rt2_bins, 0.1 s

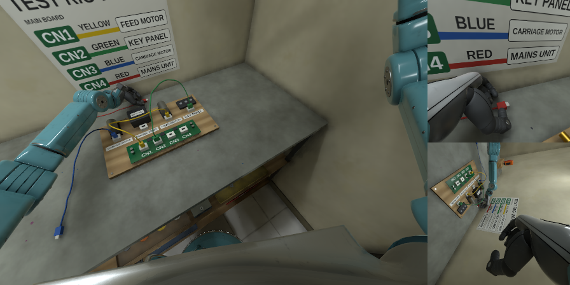R 655 -219 1174, 71 0 -71, 0 100 0, 16, tips 17 25 107, 17 68 108, 7 44 74. L 756 228 813, 29 -60 -75, -92 -39 -4, 18, tips 17 -25 107, 17 -71 108, 6 -44 74. Base. Camera 178 -12 1249, 56 -8 -83, -15 -99 0

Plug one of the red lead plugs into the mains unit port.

0 128 128 128 128 128 128 213 128 128 128 128 128 128 128 128 128 128 128 125 128 128 128 198 128 128 128 128 128 128 128 128 128 128 128 128
